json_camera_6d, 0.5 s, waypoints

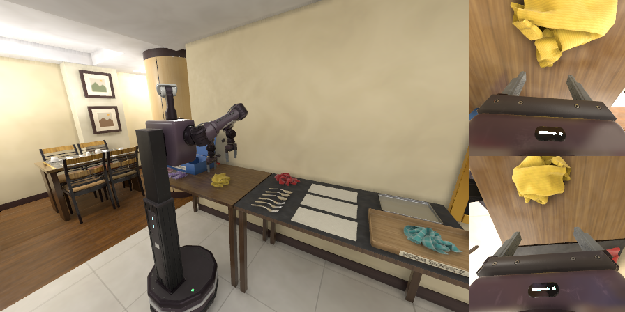R -24 21 1499, 3 96 26, 55 -23 80, 110. L -211 127 1675, 2 96 26, -56 23 -80, 85. Base. Camera 656, -3 -96 -26
{"right": {"position": [-0.024, 0.021, 1.499], "rotation": [-0.833, -0.124, 0.539, 0.553, -0.233, 0.800], "gripper": 0.110}, "left": {"position": [-0.211, 0.127, 1.675], "rotation": [0.831, 0.133, -0.540, -0.555, 0.228, -0.800], "gripper": 0.085}, "base": [0.000, 0.000, 0.000]}

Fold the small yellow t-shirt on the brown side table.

{"right": {"position": [-0.023, 0.021, 1.499], "rotation": [-0.833, -0.124, 0.539, 0.553, -0.232, 0.800], "gripper": 0.110}, "left": {"position": [-0.205, 0.143, 1.678], "rotation": [0.831, 0.126, -0.541, -0.555, 0.234, -0.798], "gripper": 0.085}, "base": [0.000, 0.000, 0.000]}
